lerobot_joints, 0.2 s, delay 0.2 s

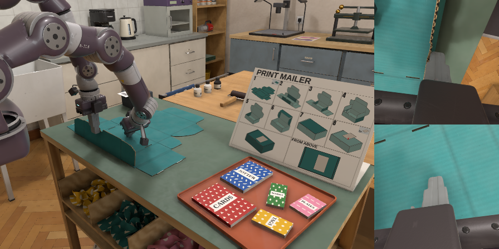R joints -11 70 24 59 82 44 -143, 534 59 21, 11 72 -69, 99 -13 2, 0. L joints -17 42 23 100 1 16 -72, 410 81 71, -1 0 -100, -100 -3 1, 0. Torso joints 765. Base. Camera -44 -846 524, 64 65 -41, 70 -71 -2
{"right_j1.pos": -11.0, "right_j2.pos": 69.7, "right_j3.pos": 23.9, "right_j4.pos": 59.2, "right_j5.pos": 81.8, "right_j6.pos": 43.6, "right_j7.pos": -143.0, "right_grip.pos": 0, "left_j1.pos": -16.8, "left_j2.pos": 41.5, "left_j3.pos": 22.6, "left_j4.pos": 100.3, "left_j5.pos": 1.0, "left_j6.pos": 16.0, "left_j7.pos": -72.4, "left_grip.pos": 0, "t1.pos": 765.4, "forward.pos": 0.0, "left.pos": 0.0, "turn_left.pos": 0.0}

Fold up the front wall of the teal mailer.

{"right_j1.pos": -11.5, "right_j2.pos": 71.7, "right_j3.pos": 23.1, "right_j4.pos": 58.2, "right_j5.pos": 80.6, "right_j6.pos": 42.8, "right_j7.pos": -141.4, "right_grip.pos": 0, "left_j1.pos": -14.8, "left_j2.pos": 52.0, "left_j3.pos": 20.0, "left_j4.pos": 88.6, "left_j5.pos": 0.5, "left_j6.pos": 19.4, "left_j7.pos": -73.9, "left_grip.pos": 0, "t1.pos": 764.2, "forward.pos": 0.1, "left.pos": -0.1, "turn_left.pos": 0.0}
